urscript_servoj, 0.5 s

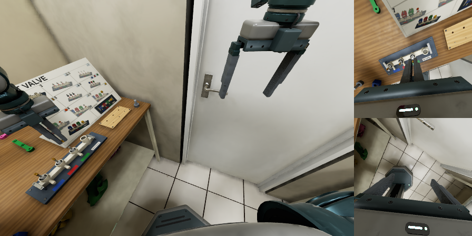R joints -13 137 40 125 -42 79 -121, 390 -267 316, 0 0 -100, -12 -99 0, 128. L joints 115 70 -107 123 -79 91 -84, 470 389 124, 1 0 -100, 71 -71 0, 6. Torso joints 638. Base. Camera 132 -13 514, 69 -12 -72, -18 -98 0
servoj([-0.2187, 2.3827, 0.6975, 2.1823, -0.7340, 1.3794, -2.1072]) # right
rq_move(0) # right
servoj([2.0144, 1.2230, -1.8665, 2.1424, -1.3858, 1.5911, -1.4594]) # left
rq_move(243) # left
set_torso([0.638])
set_base([0.000, 0.000, 0.0000])

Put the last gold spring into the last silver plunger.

servoj([-0.2177, 2.3829, 0.6975, 2.1833, -0.7342, 1.3794, -2.1065]) # right
servoj([1.9906, 1.2334, -1.8739, 2.1562, -1.4092, 1.5740, -1.4568]) # left
